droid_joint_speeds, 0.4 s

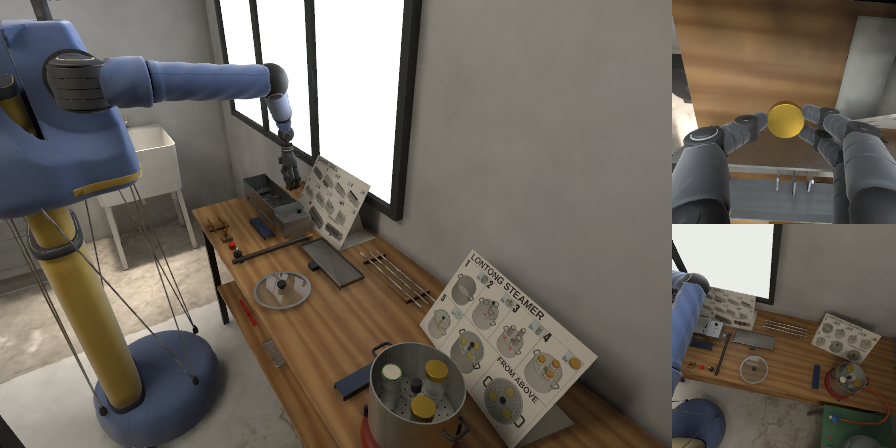R joints 86 3 -121 67 -59 8 -108, 853 79 97, 1 1 -100, -8 -100 -1, 41, tips 0 -32 176, 15 32 178, -15 31 178. Torso joints 899. Base. Camera -15 -1479 916, 51 69 -51, 80 -60 -1

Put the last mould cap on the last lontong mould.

[0.28, 0.45, 0.07, 0.65, -0.10, -0.07, 0.25, 0.83, 0.000, 0.000, 0.000, 0.000, 0.000, 0.000, 0.000, 0.000, 0.000, 0.006, 0.000, 0.000, 0.000]
